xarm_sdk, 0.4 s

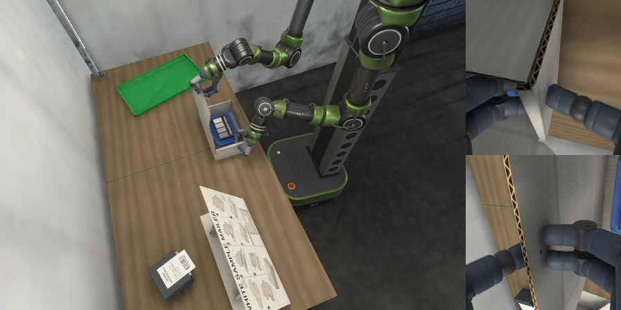R 611 10 278, 54 5 -84, -84 -7 -54, 1, tips 0 -10 129, 12 8 130, -12 8 129. L 497 153 54, 53 -18 -83, 3 98 -19, 4, tips 0 9 127, 12 -12 129, -12 -12 129. Base. Camera 625 822 1114, -8 -51 -86, -97 23 -5
right.set_servo_cartesian([610.7, 9.5, 278.4, -147.5, 0.2, -85.3])
right.set_gripper_position(6)
right.move_thumb(0.0, -10.1, 128.9)
right.move_index(11.5, 7.8, 129.9)
right.move_middle(-11.5, 7.9, 129.4)
left.set_servo_cartesian([497.0, 153.5, 54.3, -167.4, 31.8, -175.3])
left.set_gripper_position(24)
left.move_thumb(0.0, 8.8, 127.3)
left.move_index(11.5, -11.9, 129.3)
left.move_middle(-11.5, -11.7, 129.4)
base.move(0.0, 0.0, 0.0)

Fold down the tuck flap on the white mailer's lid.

right.set_servo_cartesian([588.6, 6.4, 266.2, -123.1, 0.1, -85.3])
right.set_gripper_position(0)
right.move_thumb(0.0, 8.3, 115.1)
right.move_index(11.5, -5.5, 121.7)
right.move_middle(-11.5, -6.4, 121.1)
left.set_servo_cartesian([496.6, 153.5, 55.0, -167.4, 31.8, -175.3])
left.set_gripper_position(0)
left.move_thumb(0.0, -6.1, 117.2)
left.move_index(11.5, 1.2, 122.3)
left.move_middle(-11.5, 1.1, 121.9)
base.move(0.0, -0.1, 0.0)
